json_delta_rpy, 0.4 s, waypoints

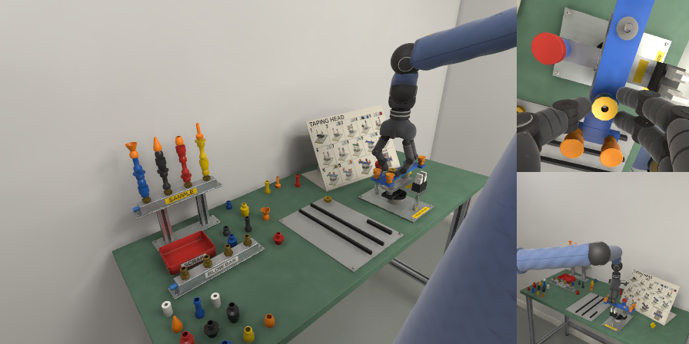R 746 -493 1014, 0 0 -100, -90 -44 0, 26, tips 0 -24 176, 15 24 178, -15 24 178. Base. Camera 40 272 1495, 84 -32 -44, -39 -92 -7

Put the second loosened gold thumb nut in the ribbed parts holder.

{"arm": {"position": {"x": 0.1, "y": 0.7, "z": 0.2}, "grip": 0.12, "thumb": {"thumb_x": 0.0, "thumb_y": 3.5, "thumb_z": 0.0}, "index": {"index_x": 0.0, "index_y": -4.5, "index_z": 0.0}, "middle": {"middle_x": 0.0, "middle_y": -5.0, "middle_z": 0.0}}}
